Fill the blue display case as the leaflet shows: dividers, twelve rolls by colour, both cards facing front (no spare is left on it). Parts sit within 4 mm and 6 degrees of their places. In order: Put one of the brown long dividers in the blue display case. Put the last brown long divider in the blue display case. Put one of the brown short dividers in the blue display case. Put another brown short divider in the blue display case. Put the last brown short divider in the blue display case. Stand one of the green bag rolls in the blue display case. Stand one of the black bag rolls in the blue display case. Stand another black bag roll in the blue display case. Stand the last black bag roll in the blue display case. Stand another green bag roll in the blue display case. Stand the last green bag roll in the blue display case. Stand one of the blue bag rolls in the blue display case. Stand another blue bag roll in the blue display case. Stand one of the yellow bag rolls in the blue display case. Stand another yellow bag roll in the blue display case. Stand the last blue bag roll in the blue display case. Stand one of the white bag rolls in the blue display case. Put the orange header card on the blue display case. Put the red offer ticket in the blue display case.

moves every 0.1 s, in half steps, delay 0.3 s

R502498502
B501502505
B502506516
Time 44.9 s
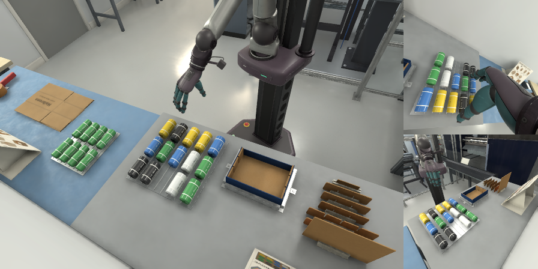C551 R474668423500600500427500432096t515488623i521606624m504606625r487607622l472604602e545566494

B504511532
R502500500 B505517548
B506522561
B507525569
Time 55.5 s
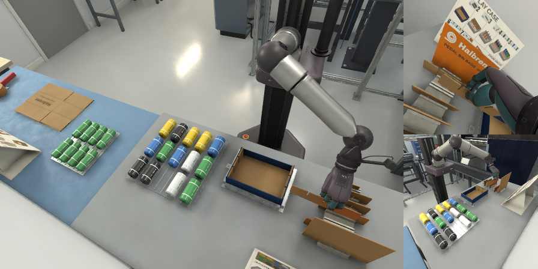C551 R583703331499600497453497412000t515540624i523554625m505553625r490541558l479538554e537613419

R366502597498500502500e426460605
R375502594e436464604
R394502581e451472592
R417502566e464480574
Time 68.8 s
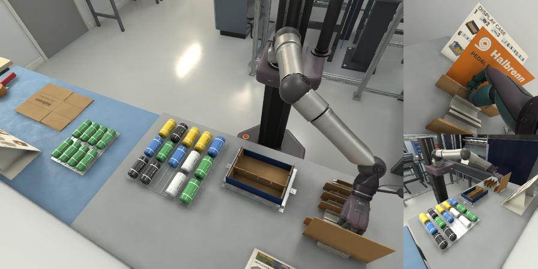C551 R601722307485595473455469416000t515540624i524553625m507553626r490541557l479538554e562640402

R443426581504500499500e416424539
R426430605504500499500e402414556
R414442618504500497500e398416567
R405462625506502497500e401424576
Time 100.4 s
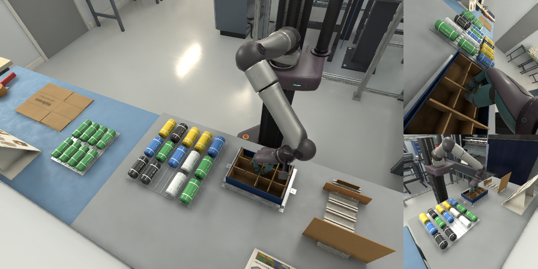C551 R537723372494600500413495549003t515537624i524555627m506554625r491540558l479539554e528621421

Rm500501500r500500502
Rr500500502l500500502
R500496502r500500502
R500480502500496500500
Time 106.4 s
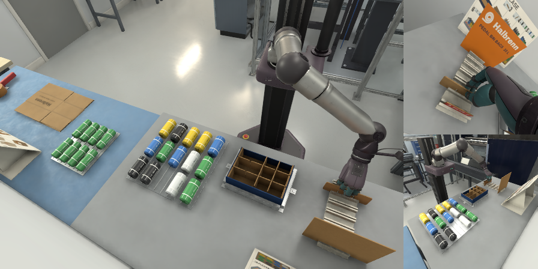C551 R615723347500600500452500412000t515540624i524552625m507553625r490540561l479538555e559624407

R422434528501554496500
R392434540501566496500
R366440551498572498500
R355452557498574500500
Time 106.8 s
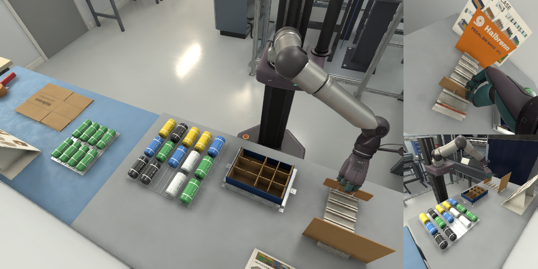C551 R611714348501600500442501418000t515540624i524552625m507553625r490540561l479538555e555618410

R349464559500572502500
R347474558500572502500e437470548
R347482558501572504500e437478546
R347488558501570504500e439484546
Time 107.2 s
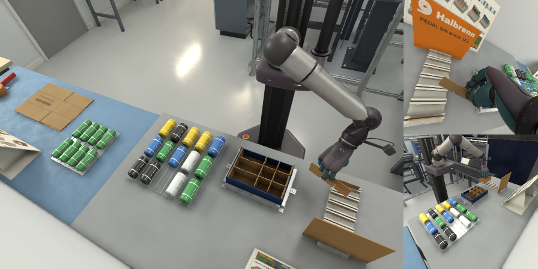C551 R589705356503600498414501449000t515540624i524552625m507553625r490540561l479538555e545609418

R345492558501570506500e444486545
R345496558501568506500e446490545
R347498556503566506500e450496542
R352498553503564506500e452500540
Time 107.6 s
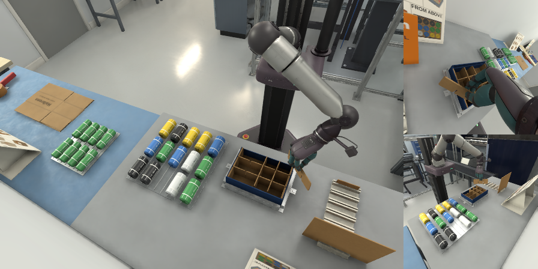C551 R563702365500600498401500487000t515540624i524552625m507553625r490540561l479538555e534605426

R369500545505560507500
R390504536503552504500
R428514525503538504500
R462520513502524502500
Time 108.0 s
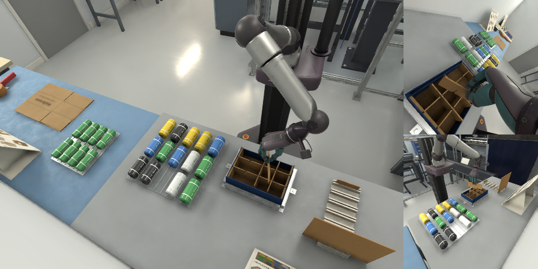C551 R537702375496600500404496526000t515540624i524552625m507553625r490540561l479538555e526604434

R487516506502512502500
hold
hold
hold
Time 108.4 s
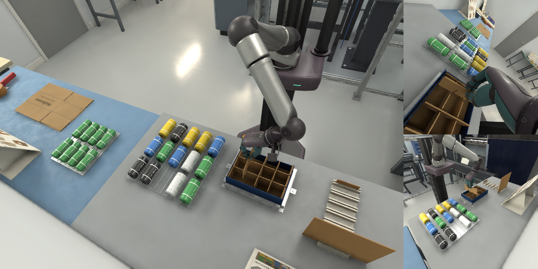C551 R525704378495600503412494547000t515540624i524552625m507553625r490540561l479538555e523607434

R500510502498502498500
R500520500499506496500
R500524502
R500522502
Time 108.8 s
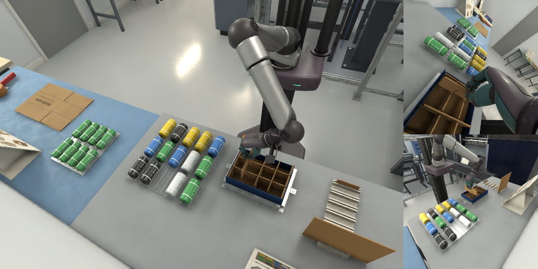C551 R525705378494600503412493548000t515540624i524552625m507553625r490540561l479538555e523607433

R500520502
R500520502
R500520502
R502520502
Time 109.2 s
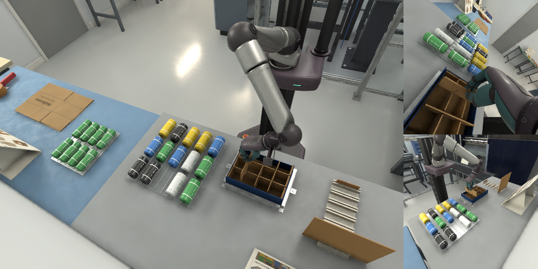C551 R525709378496600503414495550000t515540624i524552625m507553625r490540561l479538555e522610432

hold
R500506502
hold
hold
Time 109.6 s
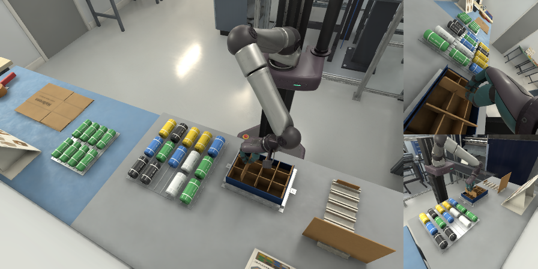C551 R525713378496600503413495550000t515540624i524552625m507553625r490540561l479538555e522612431

hold
R500510502
R502522502
R502536502
R500542502
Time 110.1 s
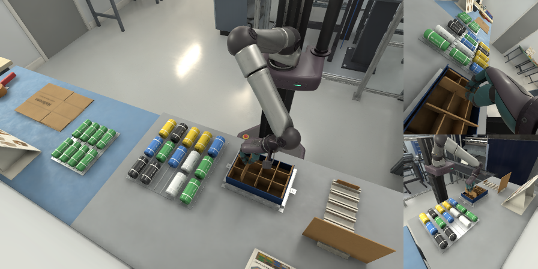C551 R525713378496600503413495550000t515540624i524552625m507553625r490540561l479538555e522612431

R500540502
R500536502
R500522502
hold
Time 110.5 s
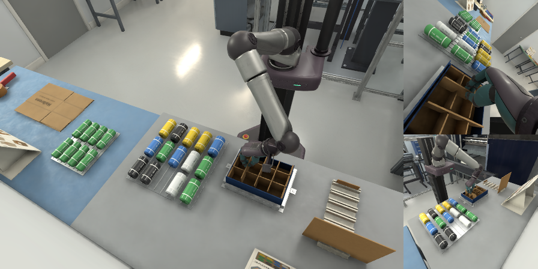C551 R525720378496600503413495550000t515540624i524552625m507553625r490540561l479538555e522616428

hold
hold
Rt502518493i497491496m499492496l499500500
Rt501506498i499497499m500497499l499500500
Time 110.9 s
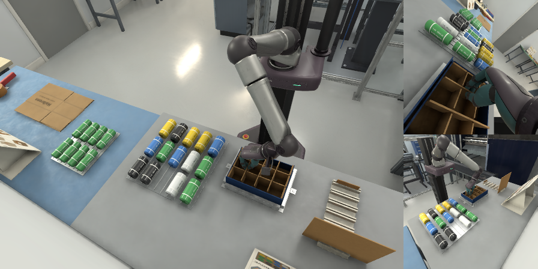C551 R525723378496600503413495550000t515540624i524553625m507553625r490540561l478538555e522618427

Rt500499500i500501500m500501500l501500500
Rt500497500i500503500m500503500l501500500
Rt500495500i500505500m500505500
Rt500483500i502520500m500518500r500500502l500500501
Rt500475500i500521500m500523500l500501503
Rt500480500i499521500m500520500r500500502l500500503
Rt500489500r500500502
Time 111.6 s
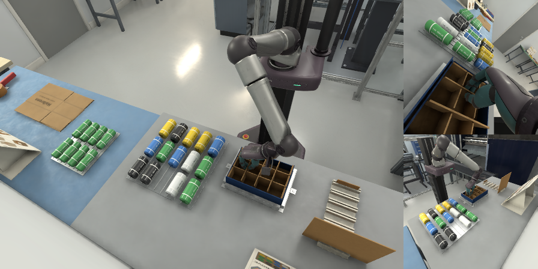C551 R525723378496600503413495550012t515533624i525560626m507560625r490540561l479538555e522618428

Ri499505500r500500502l500500502
Rr500500502
Rr500500502
R500496502l501501501
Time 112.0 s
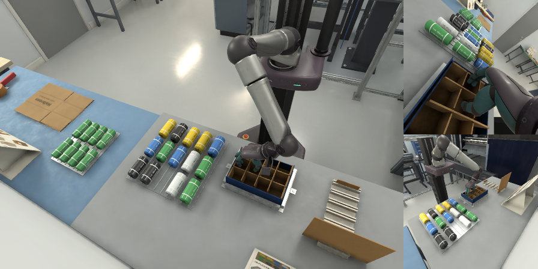C551 R525723378496600503413495550052t515513624i524580626m507580625r490540565l478538558e522618428

R502482502
R498466502
R487456506498500502500
R468456512495500505500
R435460522491498509500e478466543
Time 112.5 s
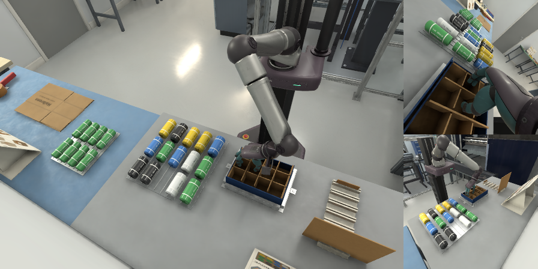C551 R525720378496600503413495550052t515513624i524580626m507580625r490540566l479539559e522617428

R403466532488498513500e468466558
R378484540486496514500
R367500547486496514500
R369514547488496515500
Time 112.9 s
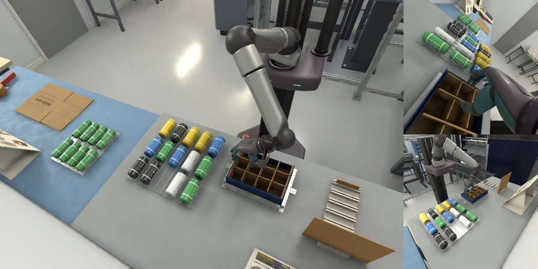C551 R516714381492600498413493549052t515513624i524580626m507580625r490540566l479539560e519611435

R379518544490496513500
R402520539490496511500
R423520530493498509500
R453522520
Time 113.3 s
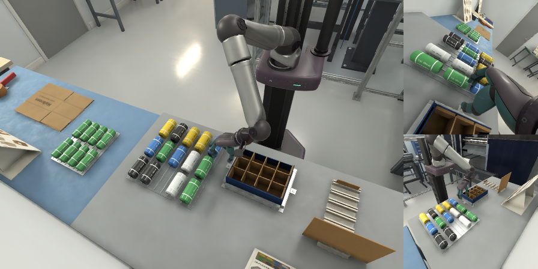C551 R493715388484598491413490548052t515513624i524580626m507580625r490540566l479539560e513608445

R476524511497500504500
R491518505
hold
hold
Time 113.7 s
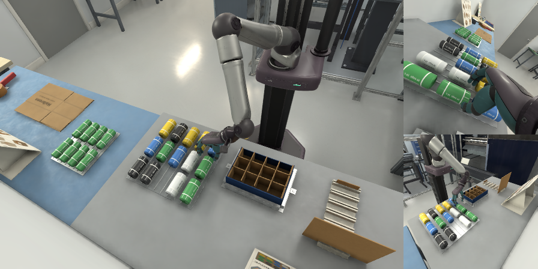C551 R483719392480597488413488547052t515513624i524580626m507580625r490540566l479539560e510609448

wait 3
R502500500
hold
hold
R502514500
R502530500498498502500e489526492
R502540500
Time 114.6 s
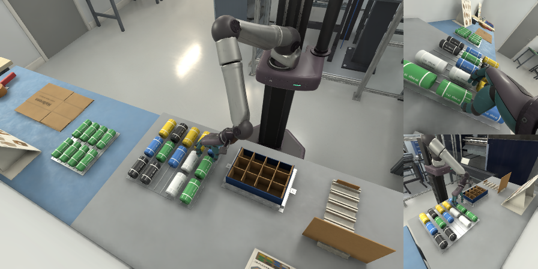C551 R483720392480597487413488547052t515513624i524580626m507580625r490540566l479539560e510610447

R502540502
R502534502500500500500
R502530502
R500520502
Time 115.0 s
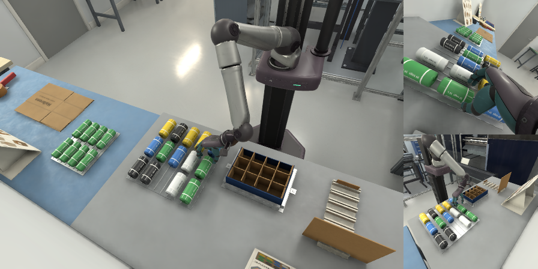C551 R483725391479597487413488547052t515513624i524580626m507580625r490540566l479539560e508615446

hold
Rm499500500
hold
hold
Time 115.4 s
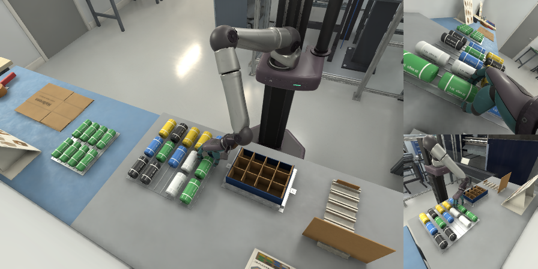C551 R483730391479597487412488547052t515513624i524580626m507580625r490540566l479539560e508618444

Rt500511500i500489500m500489500
Rt500508500i500496500m500496500r500500499
Rt501519497i499491499m500492498r500500497l500500498
Rt502529492i498487497m500488496l500500497
Rt503532490i498484496m500486495r500500497
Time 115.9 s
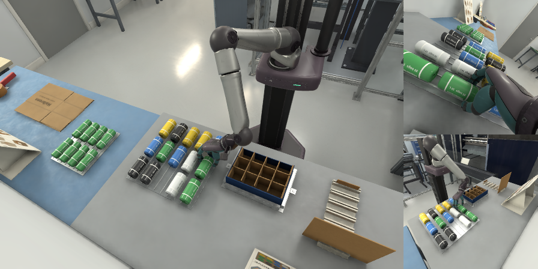C551 R482730392479597487413488547044t515517625i524576626m506576626r490540566l479539560e508618444

R502498500t503533489i499481495m499482494r500500497l501501497
Ri499480496r500500497
Rr500500497l501501498
Ri498481496r500500497l500500498
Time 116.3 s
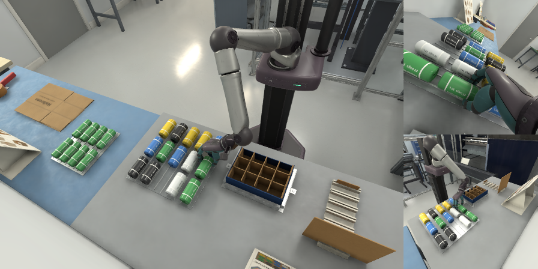C551 R483730391479597487413488547041t515520624i524576625m506576625r490540562l479539556e508618444

hold
R502488502r500501497l500500498
R502468502
R502454502504496503500
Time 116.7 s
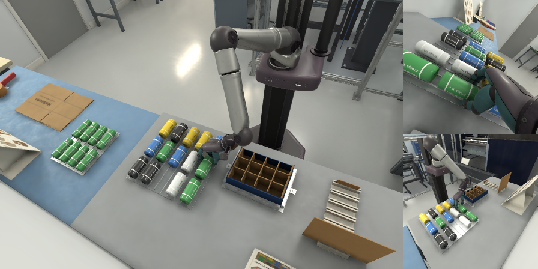C551 R483730391479597487413488547041t515520624i524576625m506576625r490540559l479540554e508618444

R502448500511488510500r500501499l500501499
R508452497522474519500
R515452492535458529500
R526450487546446536500r499501499l500501499
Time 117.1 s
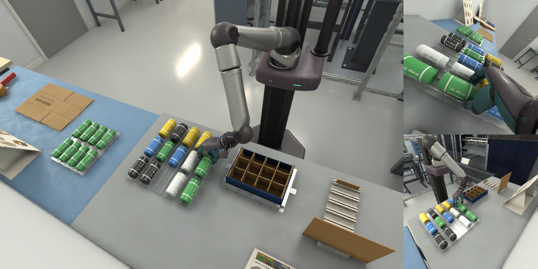C551 R483724391478597488412485545041t515520624i524576625m506576625r490541557l479540552e509613445

R532446484551440541500
R539446481553438543500
R543446479553438543500e558482455
R545450478553438543500e556482461
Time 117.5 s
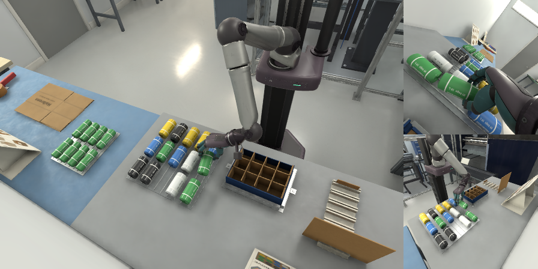C551 R486716390462592502409462512041t515520624i524576625m506576625r490542556l478542551e517608439

R548450476553438543500e555482465
R550454474553438543500
R552456475553438543500
R552460475553438543500
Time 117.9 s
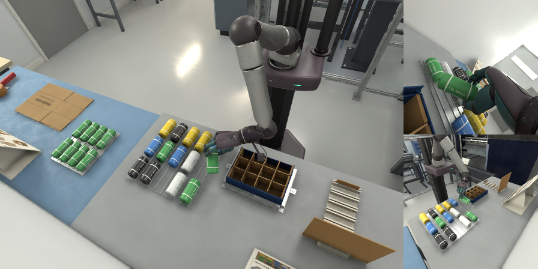C551 R492707386437577511425444465041t515520624i524576625m506576625r490542556l478542551e527604432

R552462475553438543500
R550462474553438543500
R550464474553438541500
R548466474553438541500
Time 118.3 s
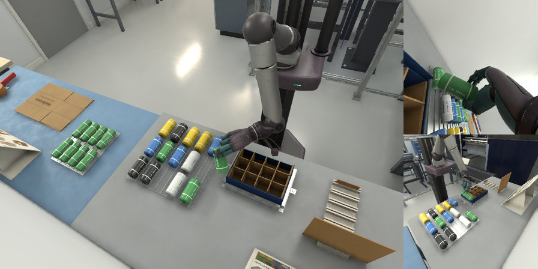C551 R500699381417555505460446426041t515520624i524576625m506576625r490542556l478542551e537600428

R548468474553438541500e540462517
R544470476549442539500e533462523
R539472479544448536500e529462526
R530478484535458529500
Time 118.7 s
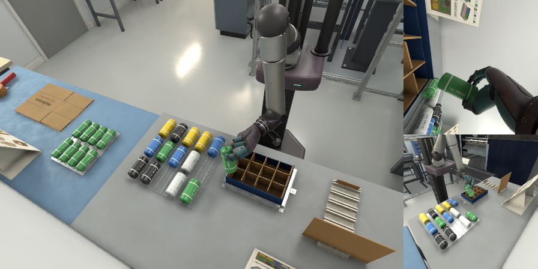C551 R508692376407534486503470405041t515520624i524576625m506576625r490542556l478542551e546594429

R522484489527468522500
R513490494517480512500
R504494499509490507500
hold
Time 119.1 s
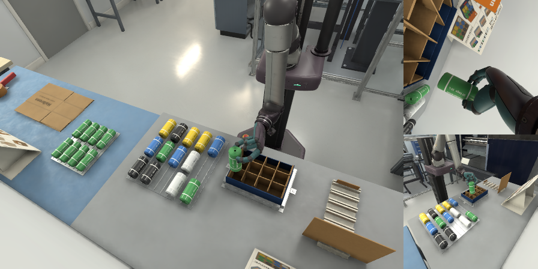C551 R514688371408522467533495406041t515520624i524576625m506576625r490542556l478542551e550588433

hold
hold
hold
hold
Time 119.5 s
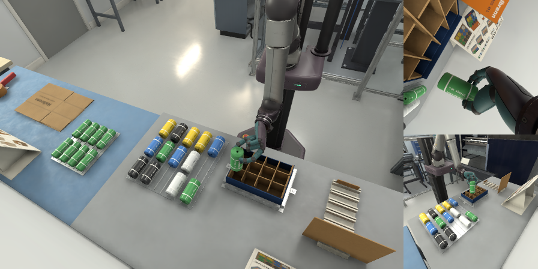C551 R515687371409521464537500407041t515520624i524576625m506576625r490542556l478542551e551587434

hold
R497498504
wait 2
R500498502t502533489m500483495r500501500
hold
R500502502500500498500
R500522500501500496500
R500546500503500492500
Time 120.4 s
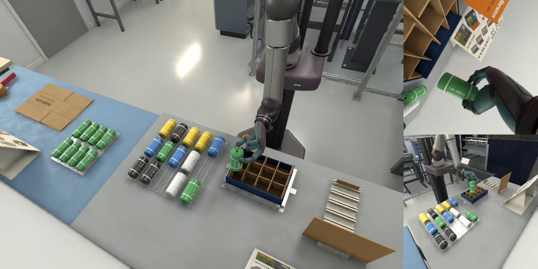C551 R515687371409521464537500407041t515520624i524576625m506576625r490542556l478542551e551587434

R500566500
R500574500
R502574502
R500570502e476568454
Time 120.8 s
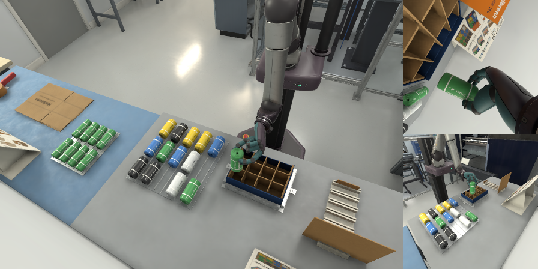C551 R515692370410523464537500407041t515520624i524576625m506576625r490543556l478542551e549591430

R500572502
R500574502
R500564502
R501548504
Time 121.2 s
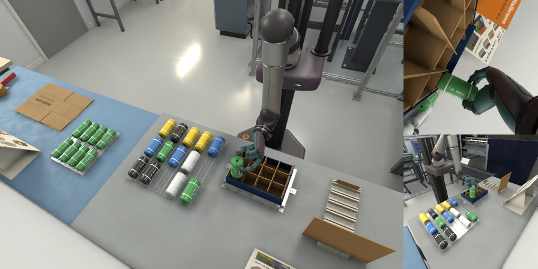C551 R515705370410524464537500407041t515520624i524576625m506576625r490543556l478542551e545603422

R499526504
hold
hold
hold
